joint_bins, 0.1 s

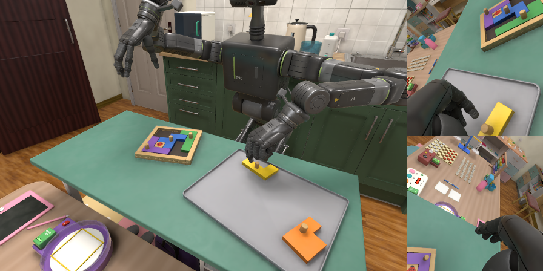R joints 115 24 -66 80 -113 100 -130, 603 -104 283, 0 0 -100, 100 0 0, 96, tips 15 -12 123, 21 106 124, 4 106 125, -13 107 122, -28 104 102. L joints 109 72 -98 113 92 -52 0, 497 270 54, 0 0 -100, -76 65 0, 17, tips 15 -24 124, 15 -70 125, 6 -43 74, -10 -40 66, -21 -39 59. Torso joints 169. Camera 1000 467 460, -65 -54 -53, -63 77 0

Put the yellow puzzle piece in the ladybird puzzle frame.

128 128 128 128 128 128 128 255 128 128 128 128 128 128 128 128 128 128 128 128 128 128 128 125 128 127 129 125 131 129 34 128 124 128 128 131 128 128 128 128 128 128 128 128 128 128 128
